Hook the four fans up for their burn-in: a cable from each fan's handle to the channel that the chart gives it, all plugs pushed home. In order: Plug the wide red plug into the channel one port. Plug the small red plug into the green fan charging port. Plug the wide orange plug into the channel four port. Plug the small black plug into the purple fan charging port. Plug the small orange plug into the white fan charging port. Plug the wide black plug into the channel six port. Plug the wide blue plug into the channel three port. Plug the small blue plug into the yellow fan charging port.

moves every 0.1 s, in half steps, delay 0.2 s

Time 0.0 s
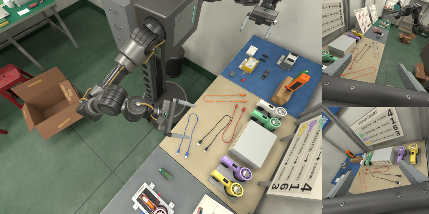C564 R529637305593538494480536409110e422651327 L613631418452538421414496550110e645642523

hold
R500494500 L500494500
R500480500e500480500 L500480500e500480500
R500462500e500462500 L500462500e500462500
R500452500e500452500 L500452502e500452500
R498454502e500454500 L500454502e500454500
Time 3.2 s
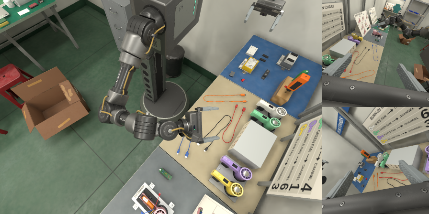C564 R559648308595522522507553416110e443657323 L612619418452539421414496550110e644630523

R599554553499480496500e577516486
R601556563497480496500e583512487
R598556568494480499500e585508487
R594556572490478500500e587502486
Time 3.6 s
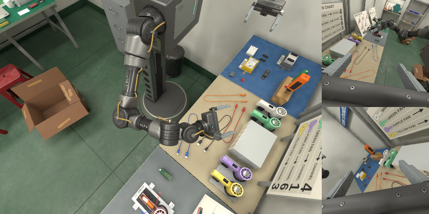C564 R579659318592518535521553418110e459662321 L613619418452539421414496550110e645630523

R590554573488478500500e587494486
R584554574484478501500e585488489
R576554572480478502500e584484491
R567556569478478502500e580478492
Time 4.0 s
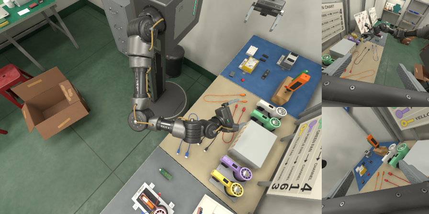C564 R598671333586520548534547419110e477663318 L613619418452539421414496550110e645630523

R558556563476480502500e576474492
R550552554474480503500e570470494
R543550545472482503500e568468494
R537548536472482501500e564466495
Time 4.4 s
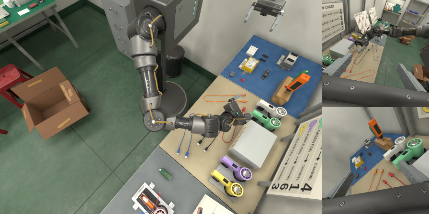C564 R611682346577529556546535419110e493659317 L613619418452538421414496550110e645630523

R529546525474484501500e556466496
R524542518474484501500e552464497
R520536511474486503500e547466500
R517532503474488503500e540468499
